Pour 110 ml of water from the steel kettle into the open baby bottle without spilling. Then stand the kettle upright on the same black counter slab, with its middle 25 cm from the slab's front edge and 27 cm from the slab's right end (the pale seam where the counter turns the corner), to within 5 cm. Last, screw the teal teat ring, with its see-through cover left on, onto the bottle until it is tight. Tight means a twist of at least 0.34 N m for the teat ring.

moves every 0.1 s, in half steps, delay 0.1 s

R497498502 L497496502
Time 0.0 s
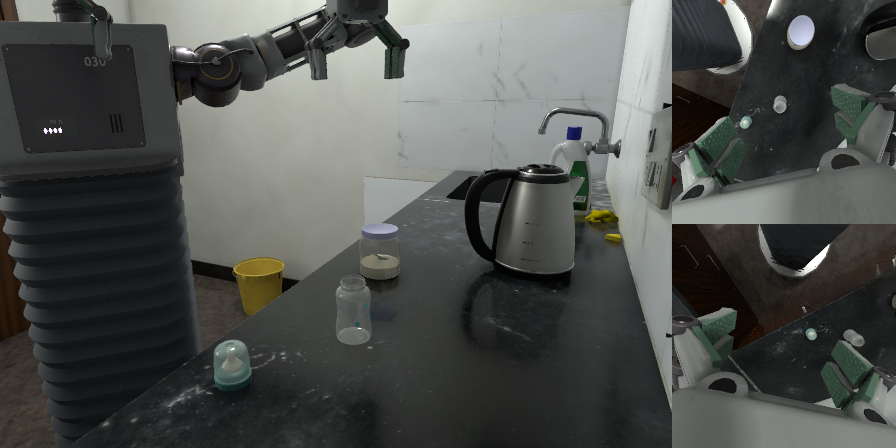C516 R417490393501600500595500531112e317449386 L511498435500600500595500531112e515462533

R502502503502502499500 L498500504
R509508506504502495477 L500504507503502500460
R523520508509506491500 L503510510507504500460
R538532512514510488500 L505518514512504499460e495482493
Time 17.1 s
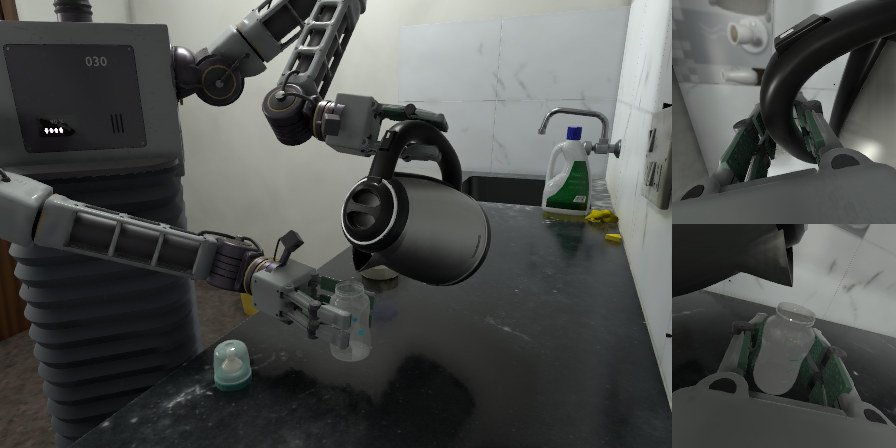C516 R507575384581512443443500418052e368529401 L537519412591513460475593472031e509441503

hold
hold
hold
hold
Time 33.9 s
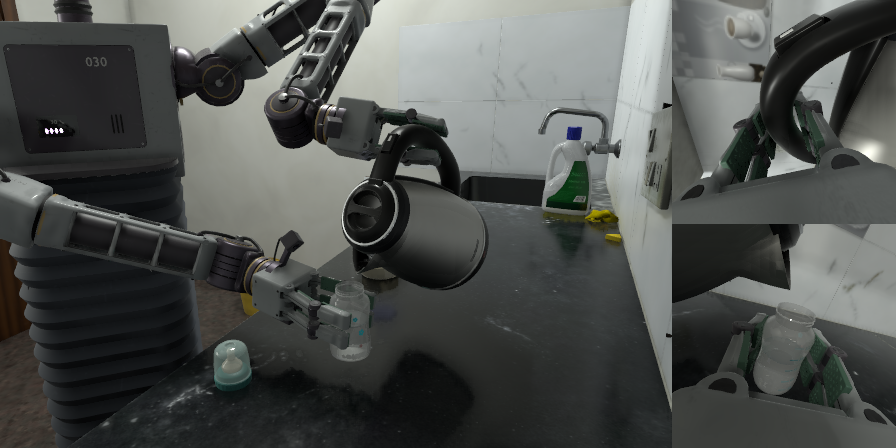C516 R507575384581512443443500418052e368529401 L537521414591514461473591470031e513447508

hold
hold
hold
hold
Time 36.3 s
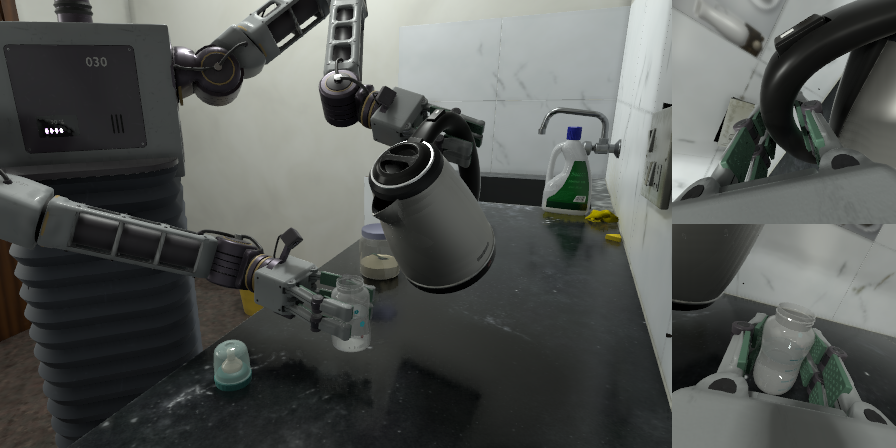C516 R507576392585512448447501415052e368529401 L554522427582530452445561443032e503442532

R498500536499492498500 L512492516472498527500
R498500536500492500500 L502492503472498527500
R498500531500494500500 L492492489472498527500
R498500528500494500500 L479492473475498527500
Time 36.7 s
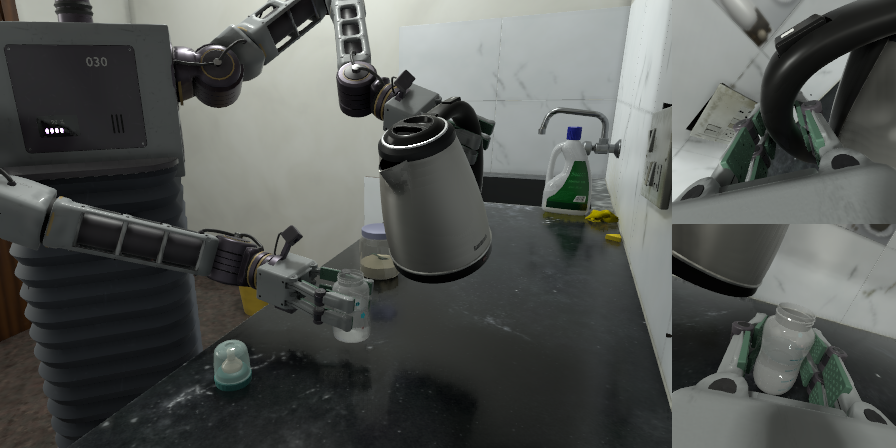C516 R508577399587512452452500412052e368530401 L557522429577535446436539434032e499443540

R499502526 L468494459476498525500
R499504523500496500500 L459494446479498522500
R498506521500496500500 L452496436481498518500
R497504517e498518511 L446496428483498514500
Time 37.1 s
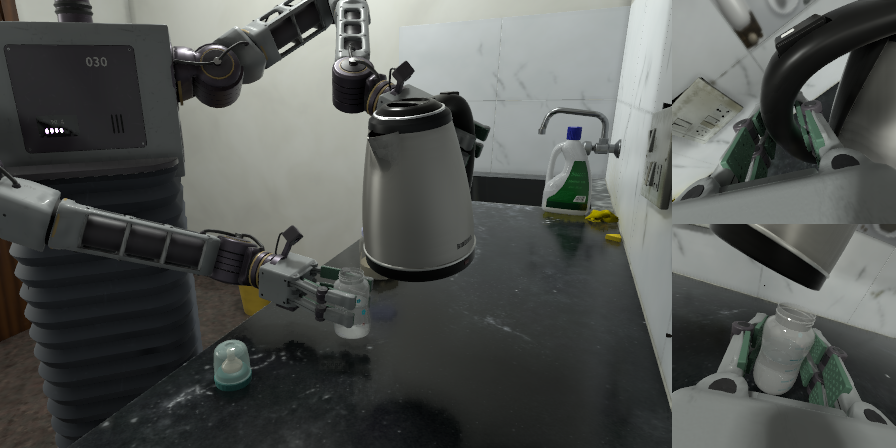C516 R508579404589512455455500411052e369531402 L551522419572539443433520429032e504448540

R496504512499498498500e496524512 L444498424486498512500
R497502507499498498500e498518511 L451496431
R496502505 L461494445490500507500
L465492454
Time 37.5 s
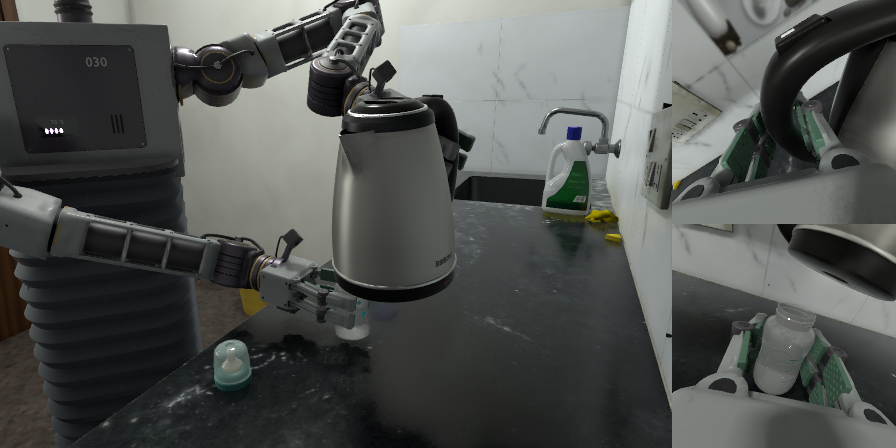C516 R508580406589512456456500410052e368535404 L541524404572540443434514427032e515462531

R496500505 L466494458
L471494466
R497498502 L479494473492500506500
R497498500 L481494477
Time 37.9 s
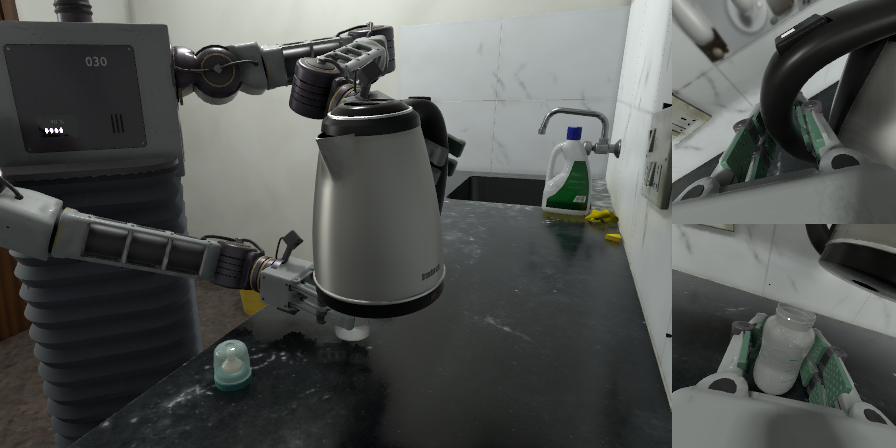C516 R508581406589512456456500410052e368535404 L536524396572539442433513427032e522481525

L481492477492498506500
R497498502 L478494476
L480494475
L479494473491500504500e495564469
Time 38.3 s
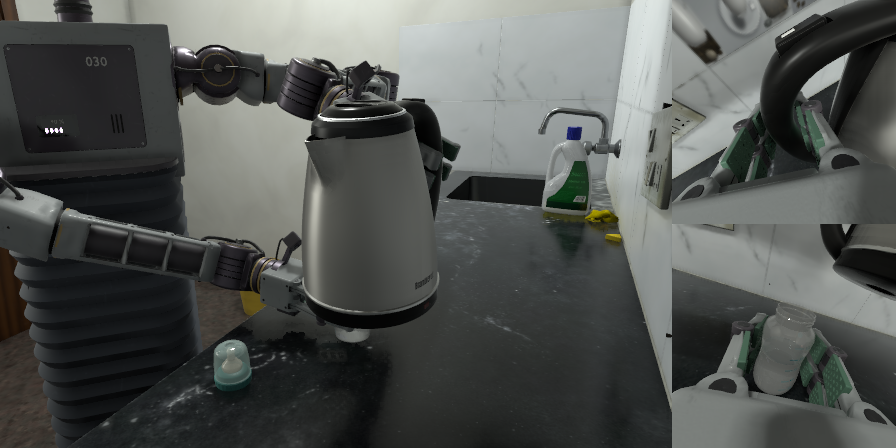C516 R508582406589512456456500410052e368536405 L533524391572540443434512426032e524504520

R497496502 L472494468e493558459
R497498502 L467494460492500506500e488568445
L464496452e484570436
R497498502 L460498447492498506500
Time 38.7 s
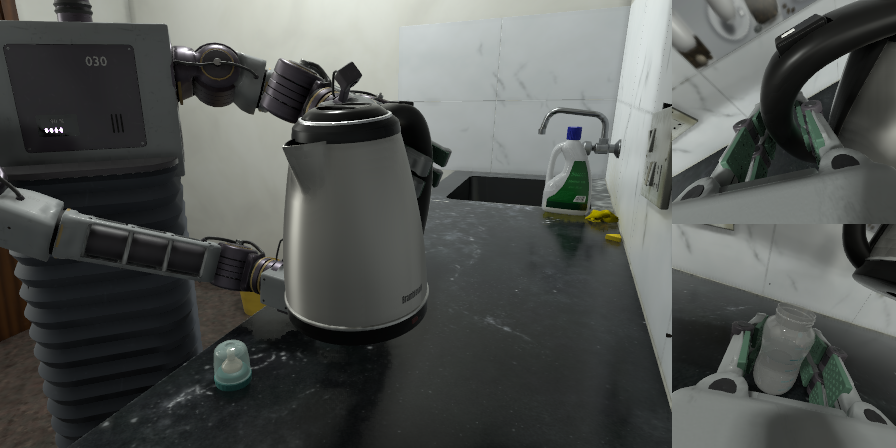C516 R508582406589512456456500410052e368536405 L528525383572539443435511425032e522519510

L453498438490498507500
R497496502 L447498429
L442498421490500507500
L439502418492498506500
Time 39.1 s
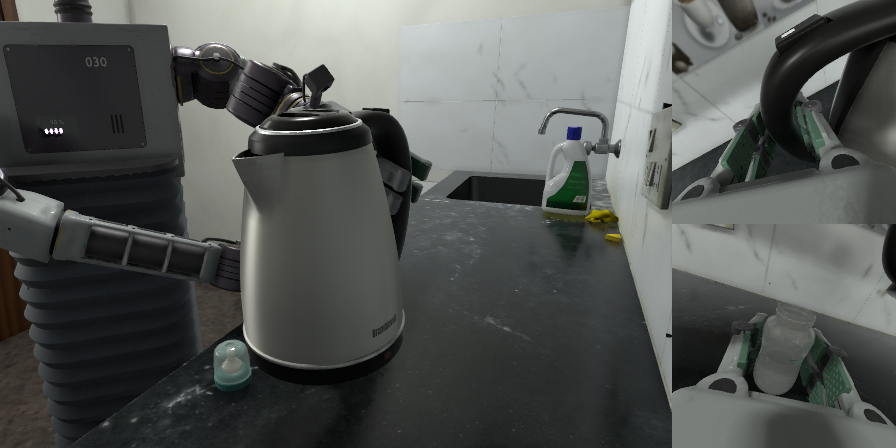C516 R508583406589512456456500410052e368536405 L519526369573539444436510424032e516533492

L441510420
L445522426493500507500
L452536436
L455548444492500506500
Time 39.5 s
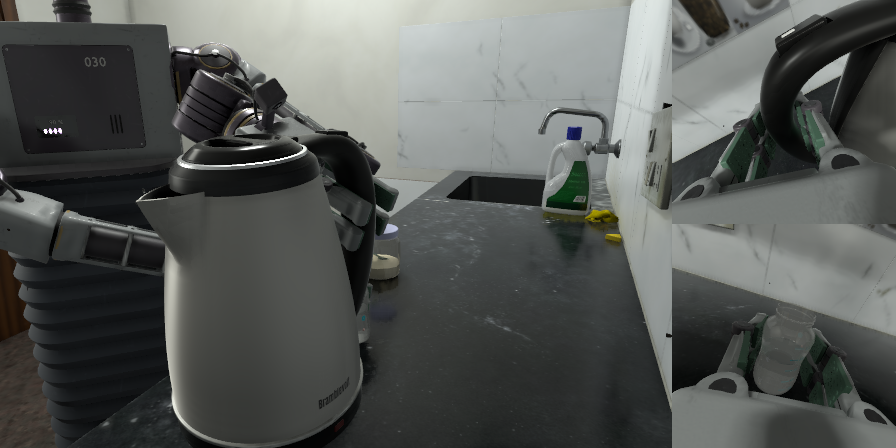C516 R508583406589512456456500410052e368536405 L508530352573540445437508423032e507540472

L463560455492502506500
L470566465492502506500
L478568476
L483566483
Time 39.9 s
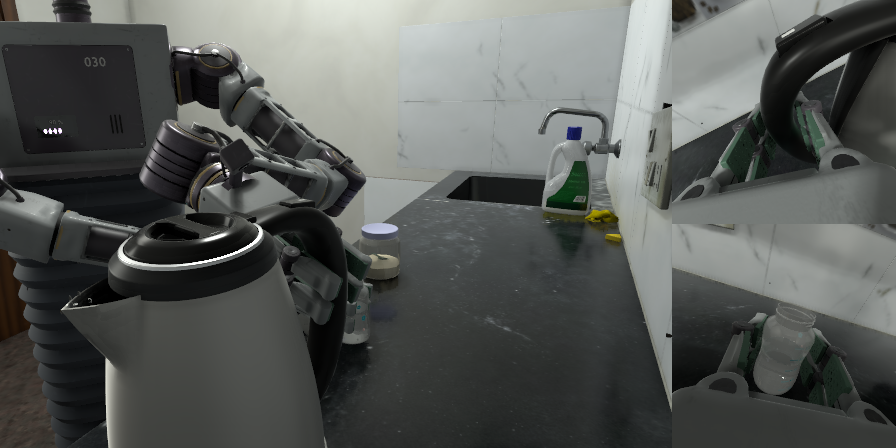C516 R508583406589512456456500410052e368536405 L501544342573539444437506422032e499545465

L487556489
L489546495493502507500
L493530500e503500505
L495520503493500507500e510490503
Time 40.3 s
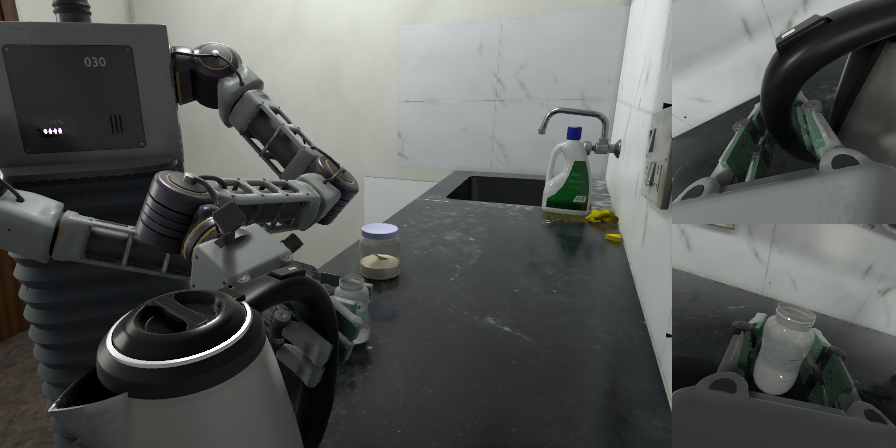C516 R508583406589512456456500410052e368536405 L500557339572540443437505423032e495548464

L498508504e511488502
L498504504492500506500e508490501
R497496500
L497492502493500507500
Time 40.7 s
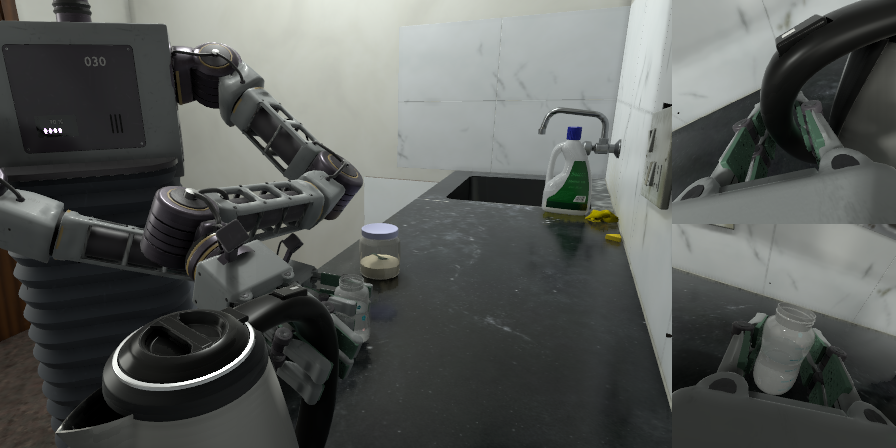C516 R508583406589512456456500410052e368536405 L500561339572539443437504423032e498546464

hold
L494490502492500506500
hold
L497492502
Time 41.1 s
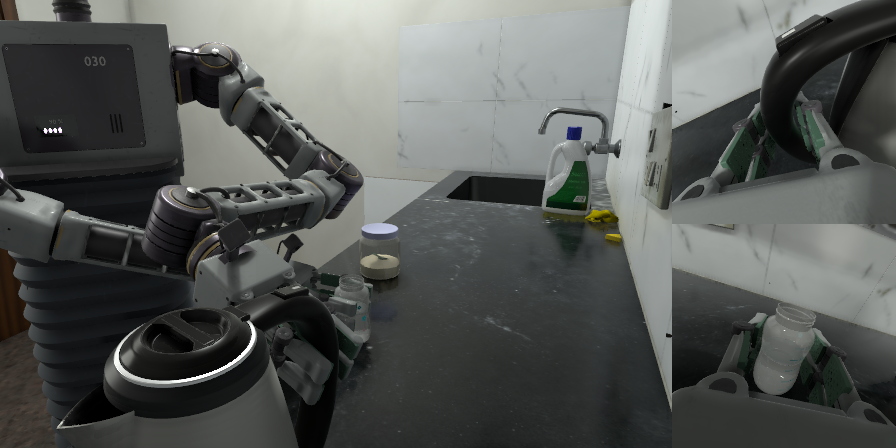C516 R508583406589512456456500410052e368536405 L500561339572540443437503423032e498546465

L497496502
L497500502e507492495
L497502502
L497502502
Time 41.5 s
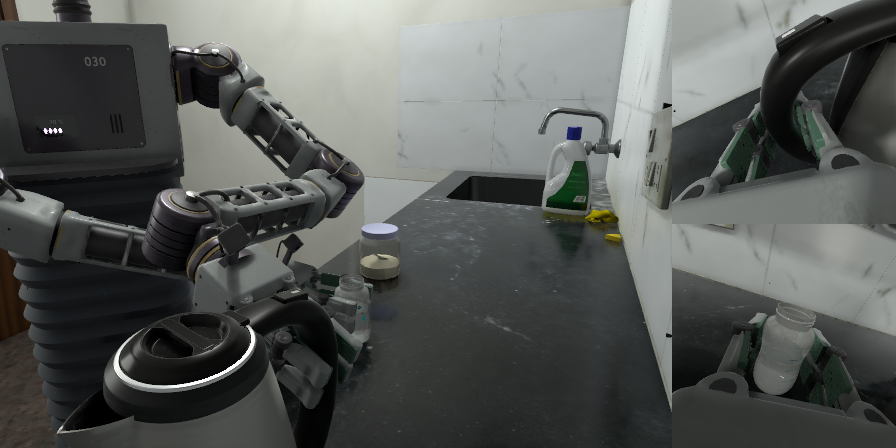C516 R508583406589512456456500410052e368536405 L500562339572540443437503423032e498545464

L495504503
L495506503e501492494
L497490502e499498496
Le495504496
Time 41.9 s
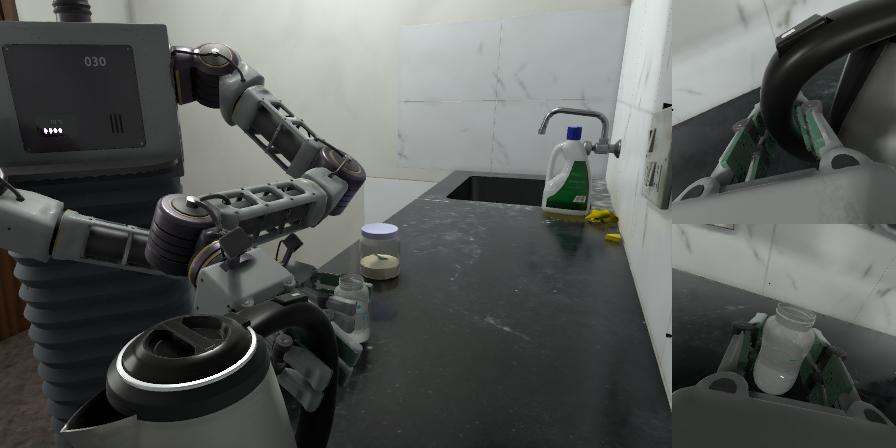C516 R508582406589512456456500410052e368536405 L500563339572539442437501423032e499544465

hold
hold
hold
hold
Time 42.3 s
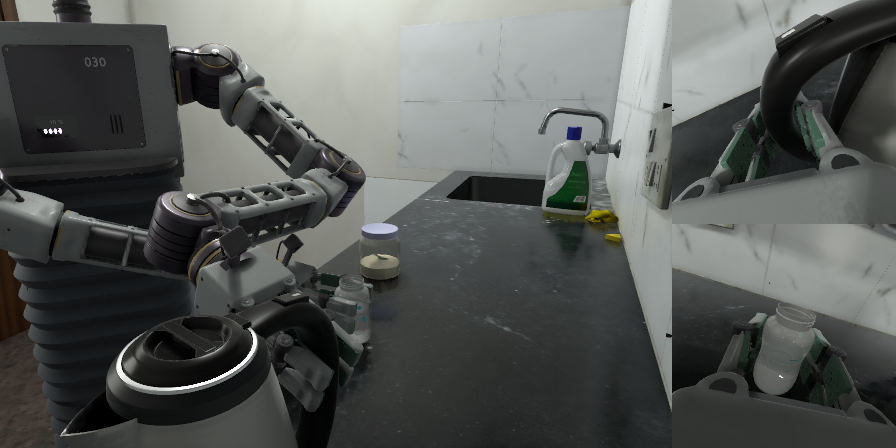C516 R508583406589512456456500410052e368536405 L500562339572540443437502423032e499545465

R497496502 L497494502
R497498502 L497500502500500500531
hold
L497502502
